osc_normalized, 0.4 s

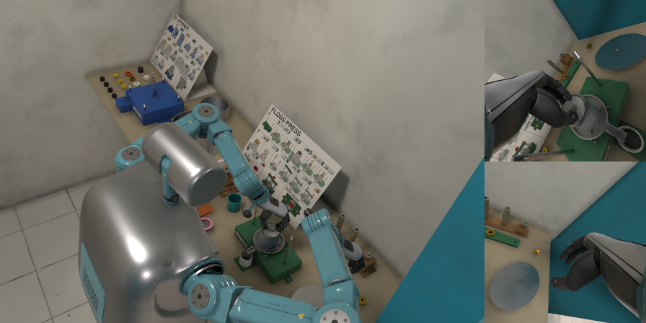R 463 -294 278, -1 -2 -100, 87 -50 0, 41, tips 16 18 125, 24 74 125, 6 74 125. L 459 -9 144, 0 1 -100, -87 49 1, 29, tips 16 -24 125, 24 -68 125, 6 -68 125. Base. Camera -200 -653 1264, 45 58 -68, 84 -53 10

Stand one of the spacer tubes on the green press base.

[0.005, 0.003, 0.019, 0.000, 0.000, 0.014, 0.21, -0.003, 0.008, 0.000, -0.003, -0.011, 0.000, 0.000, 0.000, 0.000, 0.000, 0.000, 0.013, 0.000, 0.000, 0.000, 0.29, 0.000, 0.000, 0.000, 0.000, 0.000, 0.000, 0.000, 0.000, 0.000, 0.000, 0.000, 0.000]
